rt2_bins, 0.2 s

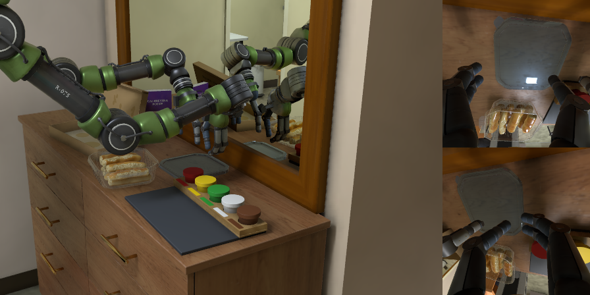R 682 -239 997, 2 23 -97, -10 -97 -23, 17, tips 0 -18 146, 12 16 147, -12 17 146. L 694 -98 996, 0 -5 -100, -10 -99 5, 111, tips 0 64 146, 12 -64 147, -12 -64 147. Base. Camera -336 -1530 1588, 60 73 -34, 78 -63 2

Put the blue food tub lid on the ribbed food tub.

0 128 128 126 128 128 128 219 128 128 128 128 128 128 128 128 128 128 128 126 128 128 128 29 128 128 128 128 128 128 128 128 128 128 128 128
